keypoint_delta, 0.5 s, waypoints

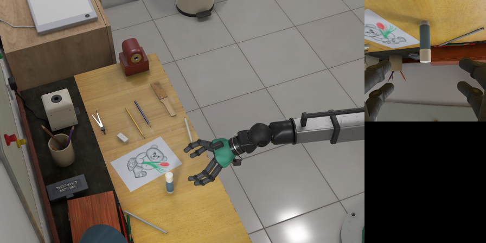R -9 1513 1056, -85 51 -10, 12 0 -99, 92, tips 18 -54 146, 18 54 147, -18 55 146, -18 -55 146. Camera 1644, -2 77 63, 100 3 0

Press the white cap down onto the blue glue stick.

R504499501500500503501500495t500501500i500500500m500500499r500501500
